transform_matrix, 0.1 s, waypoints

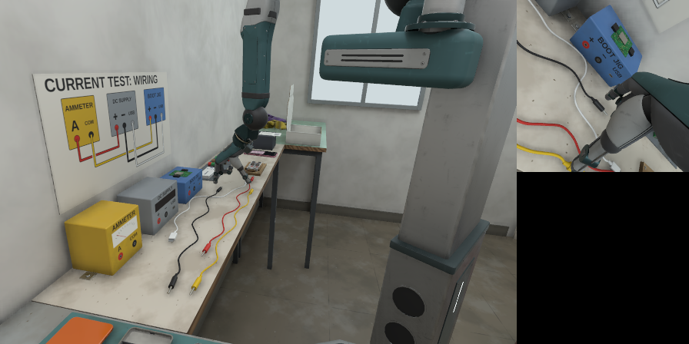R 503 109 49, -3 -24 -97, 85 51 -15, 72, tips 15 -12 123, 15 105 124, 6 44 75. Base. Camera -238 698 412, 68 -65 -33, -68 -73 4
matrix: -0.533 0.846 -0.027 0.503 0.825 0.512 -0.238 0.109 -0.188 -0.149 -0.971 0.049; gripper: 0.072; thumb: 0.015 -0.012 0.123; index: 0.015 0.105 0.124; middle: 0.006 0.044 0.075
base: 0.000 0.000 0.000

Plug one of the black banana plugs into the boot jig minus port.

matrix: -0.532 0.846 -0.028 0.506 0.825 0.511 -0.239 0.109 -0.188 -0.150 -0.971 0.049; gripper: 0.063; thumb: 0.015 -0.001 0.124; index: 0.015 0.094 0.125
base: 0.001 0.000 0.000
